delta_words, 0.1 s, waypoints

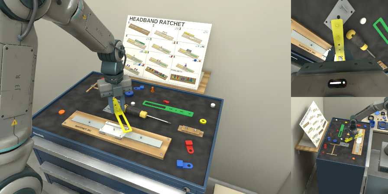R -105 480 621, 2 100 -4, 93 -1 37, 29. Base. Camera 538, 0 57 82, 100 0 0

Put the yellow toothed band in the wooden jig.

R left 43 down 1 near 14 ccw 20 close 29 B500500500
